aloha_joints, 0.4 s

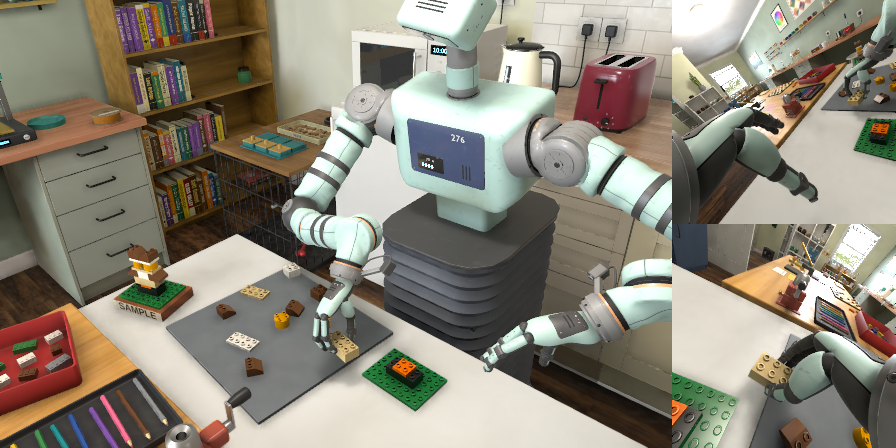R joints 54 18 -51 104 46 -108 122, 502 43 77, 7 32 -95, 98 -20 0, 27, tips 12 19 105, 18 59 105, 4 59 105. L joints 5 74 13 108 125 -63 -2, 465 357 200, 10 -39 -91, -82 48 -30, 81, tips 13 10 103, 18 -89 104, 3 -90 105. Torso joints 194. Base. Camera 1036 581 739, -62 -62 -48, -69 72 -5
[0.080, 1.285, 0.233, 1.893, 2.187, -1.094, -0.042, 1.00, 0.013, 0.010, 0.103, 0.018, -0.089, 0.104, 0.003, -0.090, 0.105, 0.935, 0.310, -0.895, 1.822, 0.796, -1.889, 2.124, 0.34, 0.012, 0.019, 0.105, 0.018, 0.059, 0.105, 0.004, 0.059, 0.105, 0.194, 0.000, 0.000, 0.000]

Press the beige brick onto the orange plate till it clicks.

[0.081, 1.286, 0.232, 1.895, 2.185, -1.093, -0.040, 1.00, 0.013, 0.010, 0.103, 0.018, -0.089, 0.104, 0.003, -0.089, 0.105, 0.976, 0.155, -1.007, 1.788, 0.772, -1.923, 2.168, 0.15, 0.013, 0.030, 0.103, 0.017, 0.052, 0.103, 0.004, 0.055, 0.104, 0.194, 0.000, 0.000, 0.000]
